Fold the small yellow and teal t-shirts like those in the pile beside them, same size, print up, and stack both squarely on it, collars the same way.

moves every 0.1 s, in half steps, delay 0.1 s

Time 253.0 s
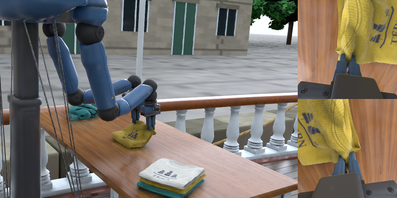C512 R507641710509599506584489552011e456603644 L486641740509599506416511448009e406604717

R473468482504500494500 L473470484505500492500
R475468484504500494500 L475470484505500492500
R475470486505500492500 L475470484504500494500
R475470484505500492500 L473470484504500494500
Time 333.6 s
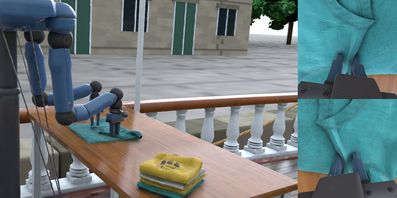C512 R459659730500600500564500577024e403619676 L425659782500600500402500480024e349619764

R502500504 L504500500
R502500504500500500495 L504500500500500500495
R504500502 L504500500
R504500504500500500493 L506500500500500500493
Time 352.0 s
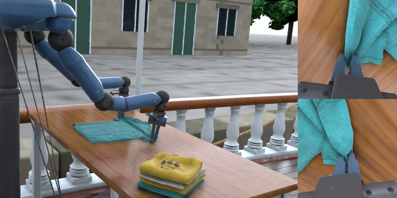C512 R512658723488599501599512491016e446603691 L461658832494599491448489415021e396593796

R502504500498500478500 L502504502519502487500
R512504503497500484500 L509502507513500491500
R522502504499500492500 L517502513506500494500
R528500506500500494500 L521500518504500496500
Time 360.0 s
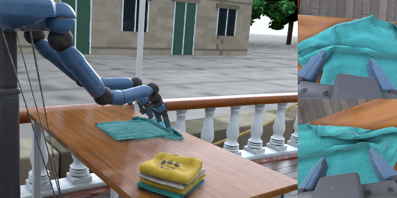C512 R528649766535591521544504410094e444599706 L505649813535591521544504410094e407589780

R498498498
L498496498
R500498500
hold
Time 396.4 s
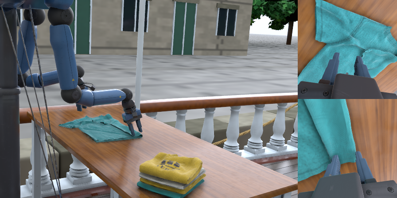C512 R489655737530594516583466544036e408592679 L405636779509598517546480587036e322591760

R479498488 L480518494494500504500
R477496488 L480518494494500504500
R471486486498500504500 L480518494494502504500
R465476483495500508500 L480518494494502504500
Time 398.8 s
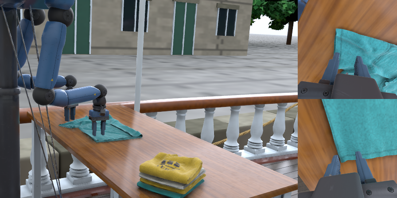C512 R439653712500600500587500549036e383591655 L389652775500600500550500587036e311588755

R502520496 L498522498
R502520498500502500500 L500520498
R502518498 L500520498
R500518496 L500520498
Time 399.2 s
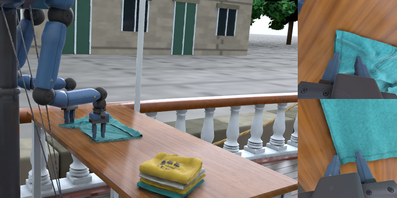C512 R439657711500600500588500548036e383591656 L389656774500600500549500587036e311588755

L498514500500500502500
R500502500
R500500500
hold
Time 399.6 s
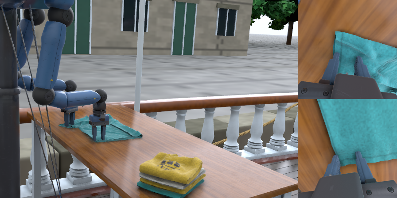C512 R440659711500600500588500548036e382591656 L389659774499600500549500587036e312588755

hold
hold
R500502500
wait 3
R500502500
L500502500
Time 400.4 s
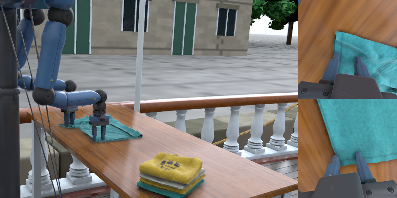C512 R440659711500600500588500548036e382591656 L389659774499600500549500587036e312588755

R500502500
R500502500 L500502500
L500502498
R500502500 L500502498
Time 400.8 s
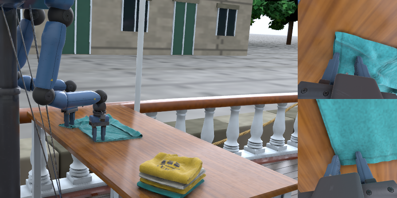C512 R440660711500600500588500548036e382591656 L389660774499600500549500587036e312588755

L500502500
hold
R500502500 L500504500
hold
R500502500
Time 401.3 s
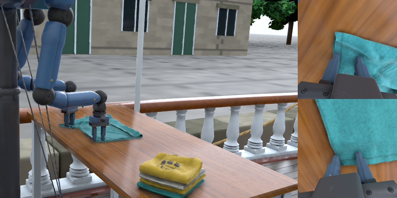C512 R440660711500600500588500548036e383591656 L389660774499600500549500587036e312588756

L500504500
R502502500500500500496 L500504502498500500497
R502504502 L502504502
R504502502500500500492 L502504504500500500493
R506502502 L504504504
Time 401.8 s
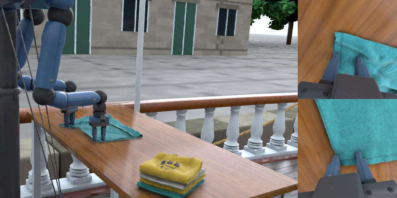C512 R440660711500600500588500548036e383591656 L389660774500600499549501587036e313588755

R506504502500500500496 L504506506500498500492
R506502502
R504504502500500500496 L502504504500500500497
R504504504 L504504506
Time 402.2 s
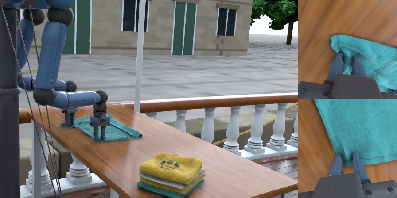C512 R441660711500600500588500548025e383591657 L389660775500600499548501588024e313589755

R504504502500500500497 L504504506500500500496
R506504502 L504504506
R506504502500500500496 L504504504500500500497
R504504502 L504504504
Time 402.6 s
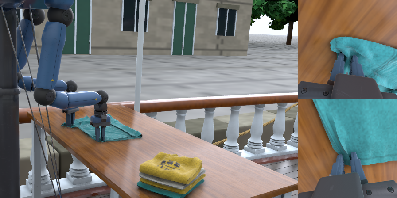C512 R442660712501600500588499548018e384591657 L390660776500600499549501587017e314589755

R504504502498500500493 L504504506502500500493
R506504502498500500493 L504504506502500500493
R506504502500500502495 L504506504
L502504504
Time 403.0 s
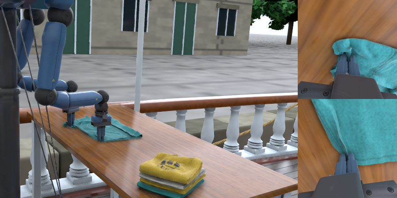C512 R442660712501600500588500548006e385592658 L390660777500600500549500587006e315589755

R502504502500500500500
R502504500
R502504500
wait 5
R502502500 L502502502
R504498502 L506488504500508500500
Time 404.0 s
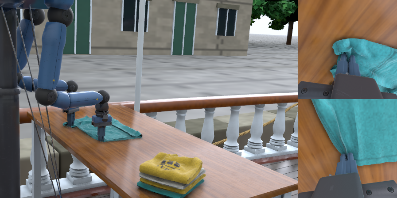C512 R443660713500600500588500548003e385592659 L390660777500600500549500587006e315589755

R506492502 L511472507500516500500
R506488502 L515462509500520500495
R506488502 L517462509500520500500
R506488502500500502500 L519464510500518500500
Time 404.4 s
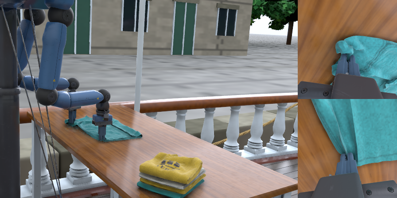C512 R444659713500600500588500548003e385592659 L392655778500600500557500582006e316590755

R508486503 L521464512500518500500
R510488505498500502500 L523466514500518500500
R509490507 L527468514500518502500
R509490507498500504500 L529472514500518502500
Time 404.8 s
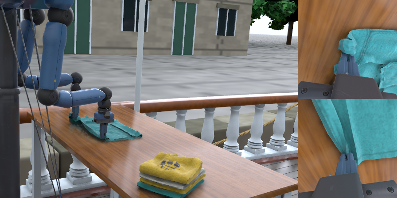C512 R445656714499600499588501548003e387592661 L397647781500600500568500573004e321591756

R510490505 L531474516500520500500
R512490505498500504500 L531476516500520500500
R511492507498500506500 L531478516500518500500
R511494507498500506500 L533482519500518500500
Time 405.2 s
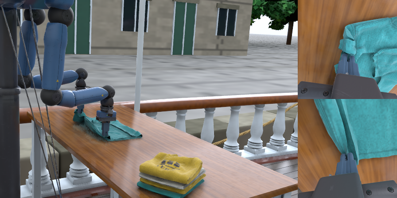C512 R448654715496600498588504548003e390593664 L404641784500600500578500562004e329593758

R513494507498500506500 L535486519500518500500
R513496507498500506500 L537490519500518500500
R513496507496500506500 L536492521500520500500
R511498507496500506500 L536494521500520504500
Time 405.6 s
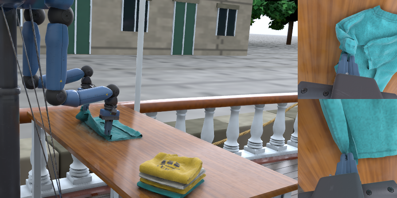C512 R451653717492600496588509547003e394593668 L411638789500600500586500551004e338593761

R511498507495500508500 L537498519501518508500
R512500505495500508500 L535502519501518510500
R514500505495500510500 L535506519499520514500
R513502507495500510500 L535508519499518516500
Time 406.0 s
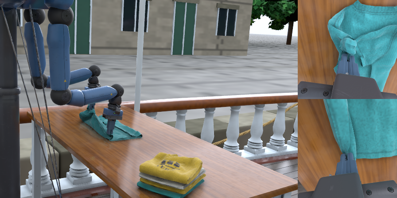C512 R453652718487599492587515547003e399593672 L419638793494600500592505538004e349593765

R511504507495500510500 L533510517501518516500
R511504507495500510500 L531514516499518516500
R510504505495500510500 L531518516499518518500
R510506505493500511500 L529520516499520518500
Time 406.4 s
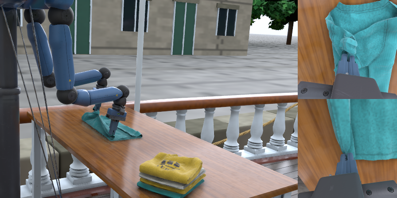C512 R456653720479597489586523546003e405593677 L427640797482598501595517525004e362591770

R510506505493502511500 L527522514497520518500
R510506505493502511500 L525524512496518520500
R508508505493500513500 L523526512496516522500
R508508505493500513500 L519528512496516522500
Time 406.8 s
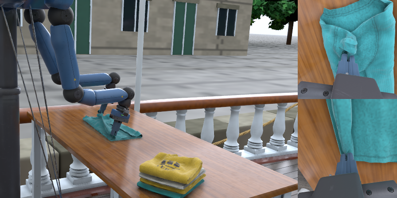C512 R458655721471594484583533544003e412592682 L433646800467594503594532510004e376586774

R506506502493500513500 L517528509494518522500
R504506502493500513500 L513526507494516520500
R504508502493500513500 L510526505494514520500
R502506500495500510500 L506518502495510514500
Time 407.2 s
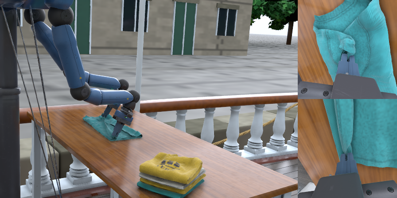C512 R459656722461590479579544542003e419589687 L437652802452588504588548497004e391577778

hold
hold
R498498500 L496500500
hold
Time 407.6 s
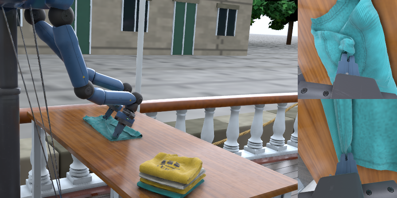C512 R460657722457587477577549541003e422588689 L438654803447585504585553492004e399571779

hold
hold
L500500500500502502500
L496500498
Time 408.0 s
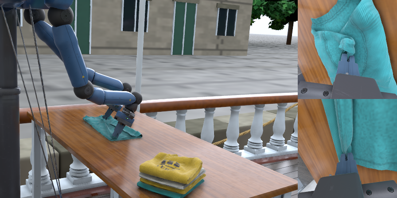C512 R460657722457588477577548541003e422588689 L438654803448585504585553493004e399571779

R498498498 L491498493
R496498498 L485498491
L483500489
R496498498500500500515 L485498491500500500515
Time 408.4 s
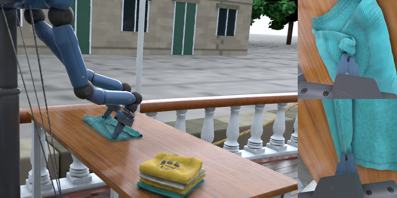C512 R460657721457588477577548541003e422588688 L436654802447585505584553492004e396574778

R498496498500500498500 L490494495
R500496500502500494523 L498492498500500500522
R504498502505500490500 L504492500500498498500
R506500504507500485500 L506492500500498496500
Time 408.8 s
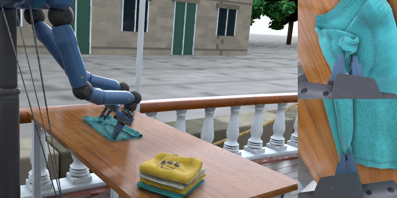C512 R459656721459589478578546541006e420589687 L434653800447585505585553492024e392577777

R508500505512500479500
R508502505512500479500 L504498498500500498500
R515502509509500483500 L516500499500498494500
R525502512507500485500 L528500500501498488500
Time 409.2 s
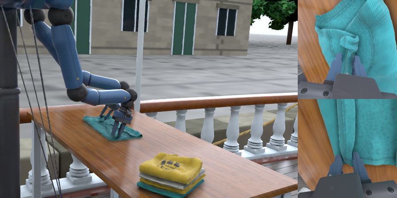C512 R461657722472595485584532544026e414591683 L435652800449586505586551493026e392577777

R529502514507500487500 L532500501501496486500
R527502514507500489500 L532498501501496488500
R527502514507500487500 L532498501501496488500
R525502512507500487500 L528496500499496486504
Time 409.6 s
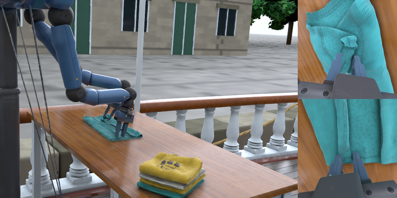C512 R467657725482598490587521546026e414591683 L442652801457590504590543495026e393576777

R525502512507500487500 L518484499500494480500
R521496516507500487513 L512472499500494476507
R506478521507500489500 L510468499500492474500
R492464523505500490526 L510468501500492472504
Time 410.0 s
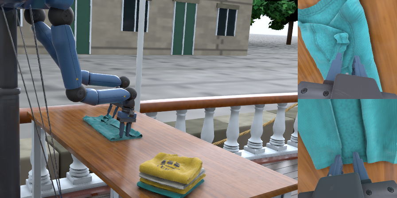C512 R472657729492600496588509546026e414591683 L447649800470595502595530499032e388579776

R488458525505500490500 L508470501498492474500
R490464523505500490500 L508472501500492478500
R495480514 L506484500499496488500
L502496500500500496500
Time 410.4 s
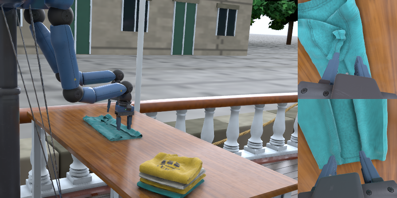C512 R470649734500600499588500547052e410592682 L449642801489599501599511505036e379584775

hold
hold
hold
hold
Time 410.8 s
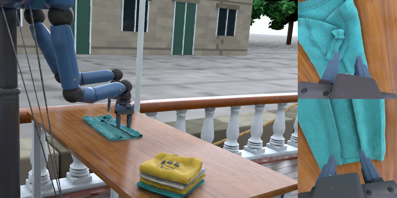C512 R471649734500600500588500547052e410592682 L449642801491600501599509505036e378585775

R498500502 L482504503498504494494
R498500502500502500503 L463508505497510486489
R498500502500504500500 L455510506497512484500
R498500502500504500500 L455510506499512484483
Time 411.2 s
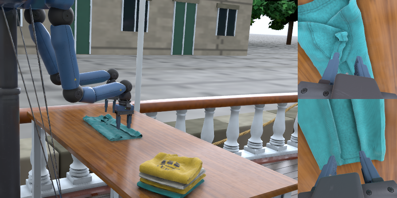C512 R470649735500600500589500546052e410592682 L444643801498600500600502500036e372587774

R498500502 L456510504499512484500
R498500504500504500505 L457508505499510484495
L457508505499510486500
R498500502500504500507 L459512505499510486500
